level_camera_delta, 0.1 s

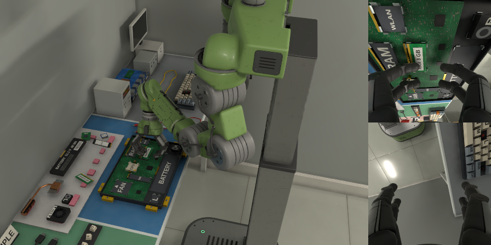R 245 1000 1727, 0 100 0, -87 0 49, 126, tips 18 -74 147, 18 74 147, -18 74 147, -18 -74 147. L -111 1077 1167, -1 94 -33, 97 -7 -25, 36, tips 18 26 131, 18 -26 130, -18 -26 130, -18 26 130. Base. Camera 1109, 1 62 79, 100 -2 0

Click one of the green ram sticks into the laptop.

R500500500r500500500 L506507502499500498500t500501500i500500500m500500500r500499500 B500500500
